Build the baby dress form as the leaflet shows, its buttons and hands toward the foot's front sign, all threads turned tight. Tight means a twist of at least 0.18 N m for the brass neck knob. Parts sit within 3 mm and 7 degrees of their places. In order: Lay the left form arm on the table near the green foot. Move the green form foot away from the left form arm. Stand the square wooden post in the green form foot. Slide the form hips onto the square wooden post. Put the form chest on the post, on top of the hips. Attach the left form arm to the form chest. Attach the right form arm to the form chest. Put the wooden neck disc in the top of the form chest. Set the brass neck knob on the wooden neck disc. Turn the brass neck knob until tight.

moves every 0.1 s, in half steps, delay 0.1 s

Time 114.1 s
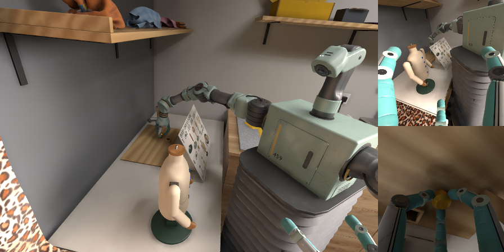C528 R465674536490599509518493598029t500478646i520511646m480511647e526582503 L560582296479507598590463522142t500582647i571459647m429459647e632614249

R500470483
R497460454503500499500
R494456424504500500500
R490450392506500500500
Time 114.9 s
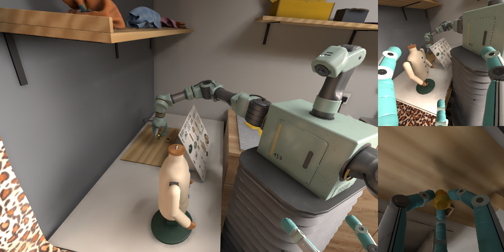C528 R462661511490599514518488598029t500479646i520511646m480511646e534579508 L560582296479507598590462522142t500582647i571459647m429459647e632614249

R503436363504500500500
R509432366
R514430370504500500500
R517424371
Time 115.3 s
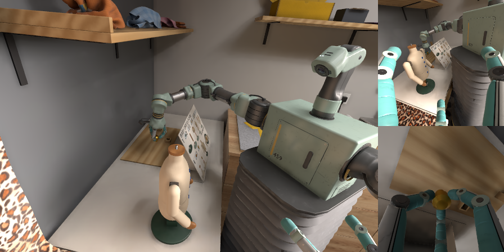C528 R463651487490598516519486597029t500479646i520511646m480511646e532578507 L560582296479507598590463522142t500582647i571459647m429459647e632614249

R522420375502498501500
R525418379502490501500
R529416385501478498500
R533412386501460498500
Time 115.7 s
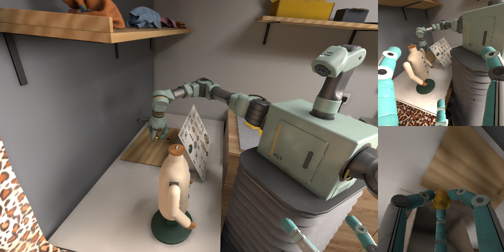C528 R466637466489598518516484597029t500479646i520511646m480511646e526576503 L560582296479507598590463522142t500582647i571459647m429459647e632614249

R536410389500446496500
R542406392500432494500e462462465
R543406394500424494500i486493494m514491493
R544402397500416494500
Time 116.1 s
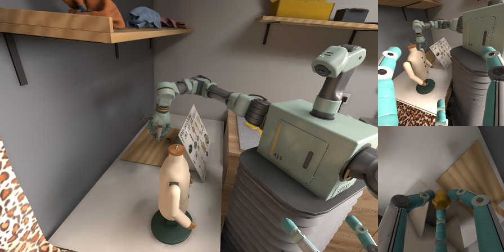C528 R472622446486598514483484597029t500479646i520511646m480511646e520572498 L560582296479507598590463522142t500582647i571459647m429459647e632614249

R546404398501412492500
R546402398499408491500
R547404398499406491500
R546404396499404493500
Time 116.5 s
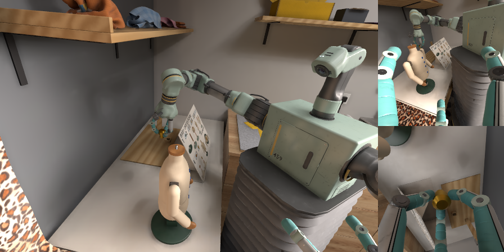C528 R479606428485599506436485575029t500479646i519511646m480511646e513563490 L560582296479507598590463522142t500582647i571459647m429459647e632614249

R546406396499404493500
R545406393499406493500
R543408392497408492500
R542412390496410494500
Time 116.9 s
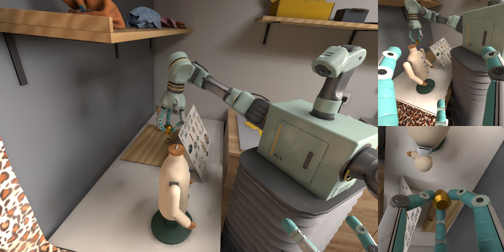C528 R487590410488599498405489528029t500479646i519511646m480511646e507552479 L560582296479507598590463522142t500582647i571459647m429459647e632614249

R539418386496414494500
R537424381496420494500
R532432379495428496500
R524446387495442496500
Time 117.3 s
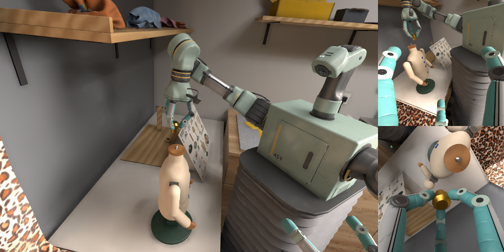C528 R493576389495599491403493478029t500479646i519511646m480511646e502541463 L561582296479507598590463522142t500582647i571459647m429459647e632614249

R516462403494454498500
R508480438496472499500
R505490472
hold
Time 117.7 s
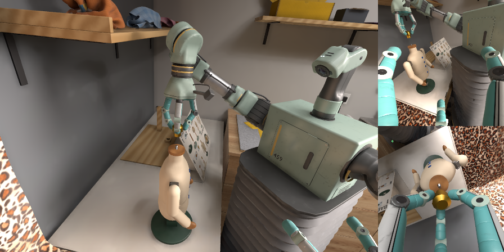C528 R496570373499599488412494454029t500479646i519511646m480511646e500534448 L561582296479507598590463522142t500582647i571459647m429459647e632614249

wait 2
Ri487492494m515491492
hold
R500500504
R500500506
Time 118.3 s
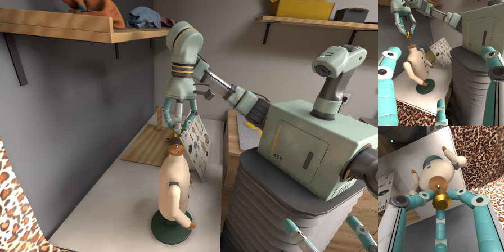C528 R496570373499599488412493454028t500479646i520511646m480511646e500534447 L561582296479507598590463522142t500582647i571459647m429459647e632614249

hold
hold
hold
hold
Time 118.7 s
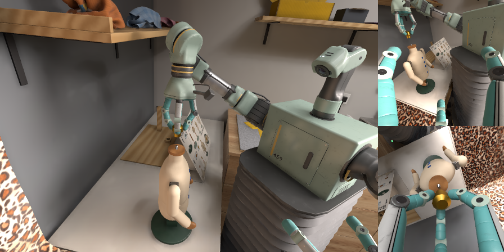C528 R496570374499599488412493454028t500479646i520511646m480511646e500534447 L561582296479507598590463522142t500582647i571459647m429459647e632614249

R501518503
R502536501
R500546500
R500540500502500501500
R501530503
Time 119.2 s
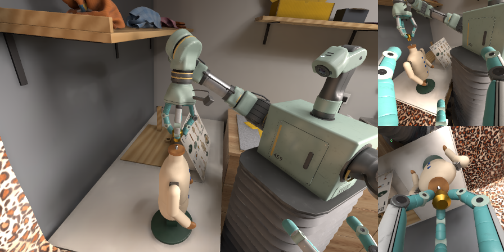C528 R496575373499599488412493454028t500479646i520511646m480511646e498537448 L561582296479507598590463522142t500582647i571459647m429459647e632614249

R503522503
R503516503
R501514503
R501510503
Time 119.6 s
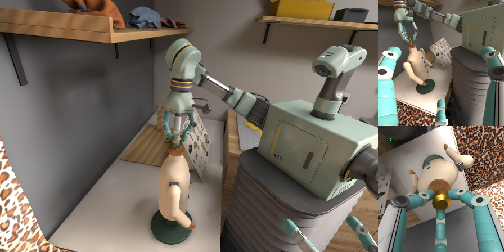C528 R496580373499599489412494454028t500479646i520511646m480511646e497540448 L561582296479507598590463522142t500582647i571459647m429459647e632614249

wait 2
Rt500508497i490494496m511494495
Rt500503499i497498499m504498499
Rt500499500i501500500m499500500
Rt500498500i502501500m498501500
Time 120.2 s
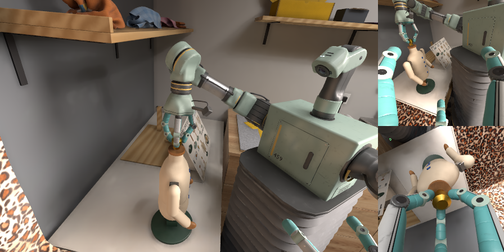C528 R496582373499599489412494454030t500478647i521512646m479512647e497541448 L561582296479507598590463522142t500582647i571459647m429459647e632614249

Rt500497500i502501500m497501500
Rt500496500i503502500m497502500
Rt500494500i505503500m495503500
Rt500495500i504502500m497502500
Ri502502500
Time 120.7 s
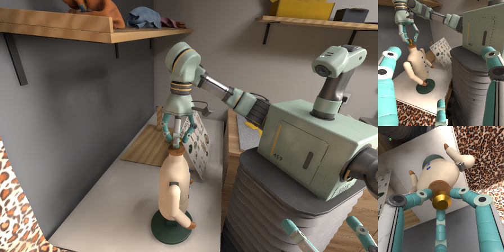C528 R496582373499599489412494454039t500473647i524513647m476514647e497541448 L561582296479507598590463522142t500582647i571459647m429459647e632614249

Rm499501500
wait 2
R501498503500502500500
R501496503507508499500
R500496500512514498500
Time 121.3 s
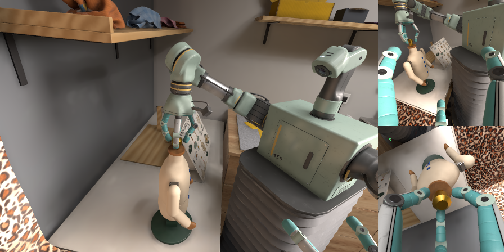C528 R496582373499599489412494454045t500470647i526515647m474515647e497541448 L561582296479507598590463522142t500582647i571459647m429459647e632614249

R501496498516518498500
R501496498516518498500
R502496501512512498500
hold
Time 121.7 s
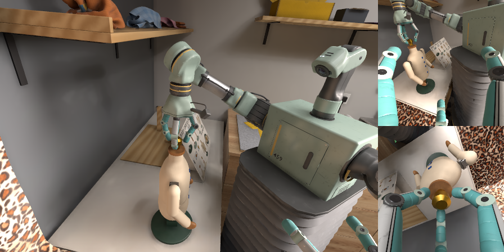C528 R496582373499600497408498462045t500470647i526515647m473515647e497538444 L561582296479507598590463522142t500582647i571459647m429459647e632614249

hold
hold
hold
Rt500504500i497498500m504498500
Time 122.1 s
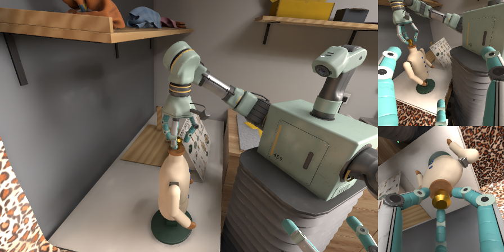C528 R496581373500600500407500464045t500470647i526515647m473515647e497537442 L561582296479507598590463522142t500582647i571459647m429459647e632614249

R501498503500502500500t500505500i496497500
Rt500505500m504497500
R501498503500506500500t500505500i496497500m504497500
R501498503500522500500t500505500i496498500m504497500
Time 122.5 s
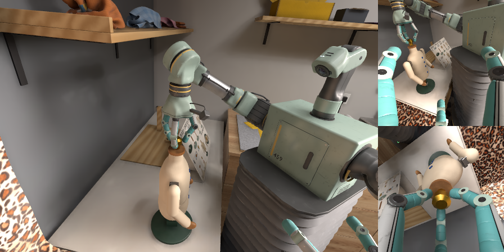C528 R496581373500600500406500465035t500475647i522513647m477513647e497537442 L561582296479507598590463522142t500582647i571459647m429459647e632614249

R501498503500546500500t500505500i496498500m505498500
R502498501500582500500t500501499i498499499m502499499
R502498501500612500500t500504498i492496497m507496497
R502498501500632500500t500509496i486493494m512492494
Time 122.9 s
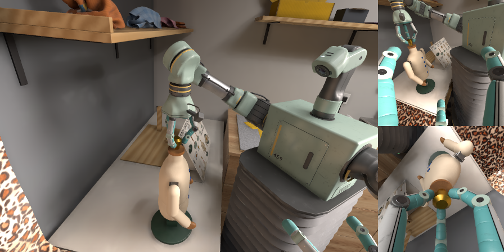C528 R496581373500600500400500496031t500478647i522511647m480512647e497538442 L561582296479507598590463522142t500582647i571459647m429459647e632614249

R500498500500638500500t500511495i484493492m514491492
R500498500500640500500m514491493
R499498502500640500500e487524488
R501496503499640502500
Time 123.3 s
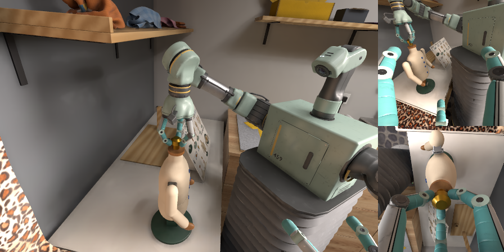C528 R496582373500600500428500570028t500479646i520511646m481511646e496540441 L561582296479507598590463522142t500582647i571459647m429459647e632614249

R501498503499640502500
R501496503499640502500i485494493
R501498503498640499500
R499496502498640499500
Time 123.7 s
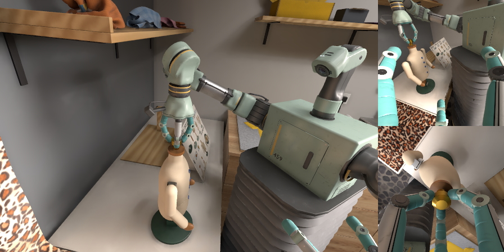C528 R495582373500600500503500600028t500479646i520511646m481511646e494544440 L561582296479507598590463522142t500582647i571459647m429459647e633614249

R499496504500642500500e488528487
R499496504500642500500
R500498504500640500500e493518491
R503498503500640500500e498506495
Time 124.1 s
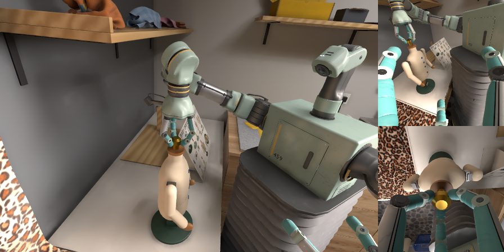C528 R495582373500600500577500564028t500479646i520511646m481511646e492548438 L561582296479507598590463522142t500582647i571459647m429459647e633614249

R502496505500640500500
R502496505500640500500e501498498
R502498505500640500500
R503498503500640500500e501498498
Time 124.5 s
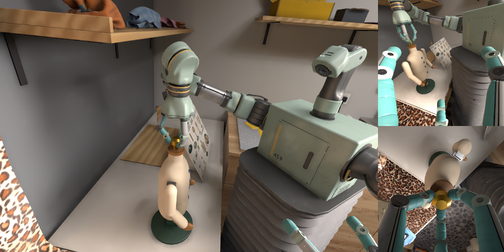C528 R495582373500600500599500487028t500479646i520511646m481511646e492550438 L561582296479507598590463522142t500582647i571459647m429459647e633614249

R503498503500640500500e501498498
R503496503500640500500
R503496503500640500500e499502497
R503498503500642500500e500498500
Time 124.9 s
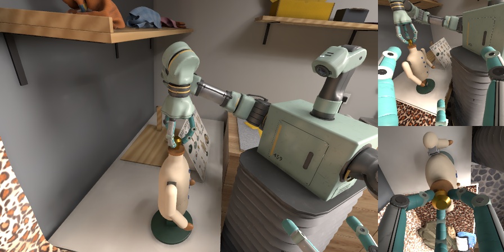C528 R495582373500600500557500418028t500479646i520511646m481511646e492549438 L561582296479507598590463522142t500582647i571459647m429459647e632614249

R503498503500636500500
R503496503500616500500
R503496503500588500500
R502496501498552499500
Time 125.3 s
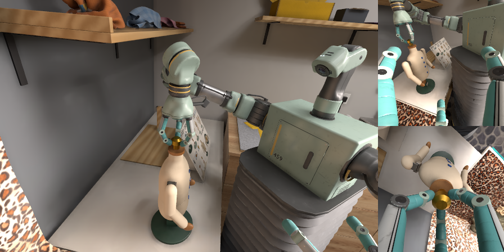C528 R495582374500600500485500401028t500479646i520511646m481511646e492550438 L561582296479507598590463522142t500582647i571459647m429459647e633614249

hold
hold
hold
hold
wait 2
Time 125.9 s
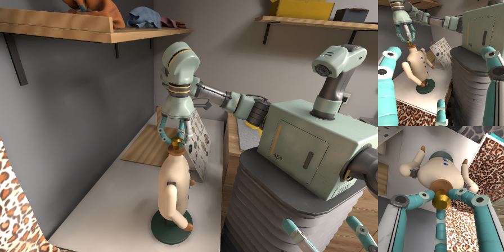C528 R495582373500600500469500405028t500479646i520511646m480511646e491551438 L561582296479507598590463522142t500582647i571459647m429459647e633614249

R502496505
hold
R503494503
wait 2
Rt500505498i492497497m507495497
R503496503500498500500t500500499i500499500m501500500
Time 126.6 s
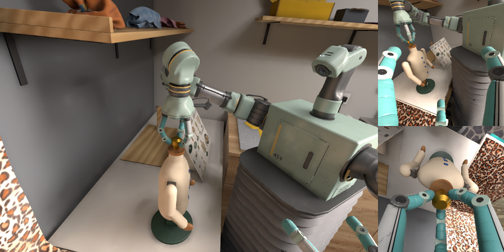C528 R496582373500600500469500405028t500479646i520511646m480511646e491551438 L560582296479507598590463522142t500582647i571459647m429459647e633614249

R503496503500492500500t500499500i501501500m499501500
R501496503500482500500t500498500i502501500m498501500
R501496503500466500500t500497500i503502499m497502499
R499498502500446500500t500496500
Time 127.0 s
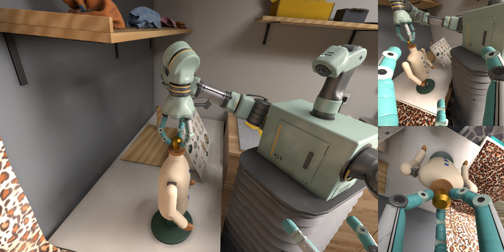C528 R496581374500600500475500403033t500476646i522512647m478512647e491551438 L561582296479507598590463522142t500582647i571459647m429459647e633614249

R499498504499412502500i502501500
R499500504500382500500t500498500m498501500
R501498503499362502500i501501501m499501501
R501498503500356500500t500499501
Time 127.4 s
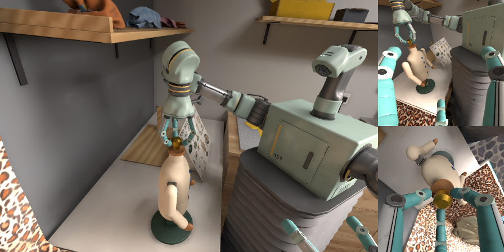C528 R495581374500600500529500404039t500473646i525514646m476514646e492548439 L561582296479507598590463522142t500582647i571459647m429459647e633614249

R502496501500354500500
R499498502500354500500
R500498500500354500500t500499500
R502498501499354502500
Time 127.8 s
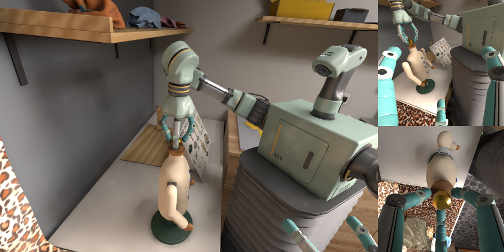C528 R495581373500600500592500460041t500472647i525514647m475514647e494543441 L561582296479507598590463522142t500582647i571459647m429459647e633614249

R502498501499354502500
R502498501499354502500
R501498503500354500500
R504498501500352500500
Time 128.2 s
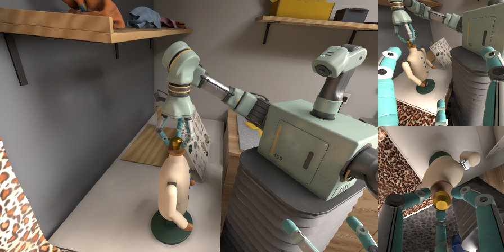C528 R495581373500600500590500544042t500471647i525514647m475514647e496539442 L561582296479507598590463522142t500582647i571459647m429459647e633614249

R504498501500352500500
R504498501500352500500
R503498503500354500500
R503496503500354500500
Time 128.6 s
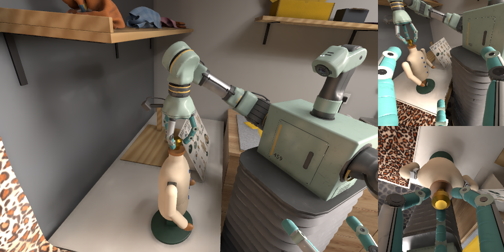C528 R496582373500600500524500597042t500471647i525514647m475514647e498536442 L561582296479507598590463522142t500582647i571459647m429459647e632614249

R503496503500354500500
R503498503500354500500
R503498503500354500500
R503498503500354500500
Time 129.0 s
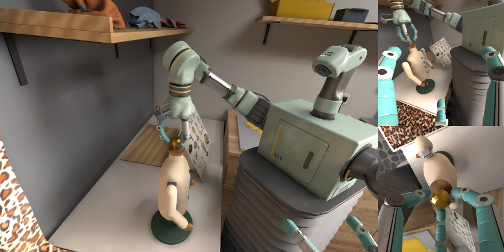C528 R496581373500600500441500581042t500471647i525514647m475514647e499534442 L561582296479507598590463522142t500582647i571459647m429459647e632614249

R503498503500352500500
R502498505500356500500
R500498504500380500500
R500498504498410499500
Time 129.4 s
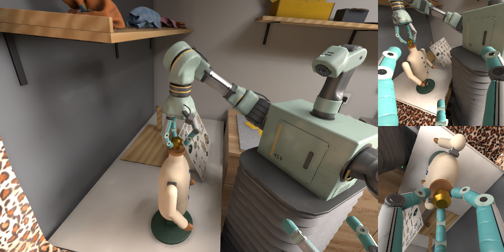C528 R496581373500600500400500508042t500471647i525514647m475514647e500532443 L561582296479507598590463522142t500582647i571459647m429459647e632614249

R501498503500448500500
R501498503500474500500
hold
hold
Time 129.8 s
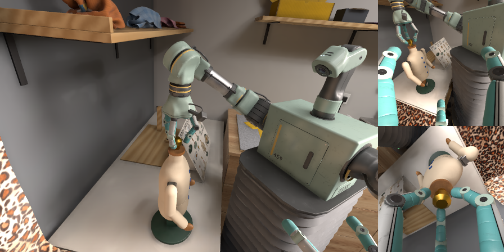C528 R496581373500600500403500476042t500471647i525514647m475514647e501531443 L561582296479507598590463522142t500582647i571459647m429459647e632614249

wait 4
R501500503
hold
hold
Rt500505500i495497500m505497500
R501498503500502500500
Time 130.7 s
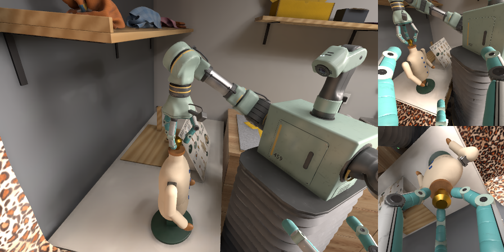C528 R496582373500600500403500476042t500471647i525514647m475514647e500531443 L561582296479507598590463522142t500582647i571459647m429459647e632614249

Rt500505500i495497500m505497500
R501498503500506500500t500505500i495497500m505497500
R503498503498522499500t500506500i499500500m501499500
R503498503498546499500t500504498i494497497m506497497
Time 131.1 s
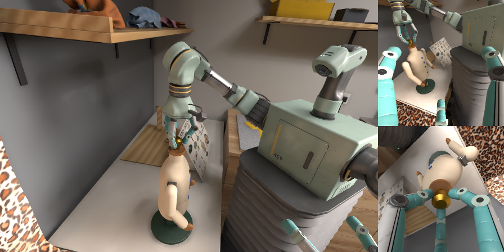C528 R496582373500600500403500477031t500476647i521512647m480512647e500531443 L561582296479507598590463522142t500582647i571459647m429459647e632614249

R501498503500580500500t500508496i488494494m511493494
R499498502500610500500t500510494i482491491m516490491
R500498500500628500500i483492492m515491492
R502496501499634502500
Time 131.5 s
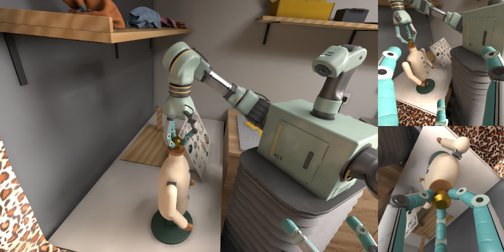C528 R496582373500600500401500517029t500478646i520511647m481511646e500532443 L561582296479507598590463522142t500582647i571459647m429459647e632614249

R502496501499636502500t500510496m514491493
R501496503500636500500
R501496503498636499500
R499496502498636499500e490520494
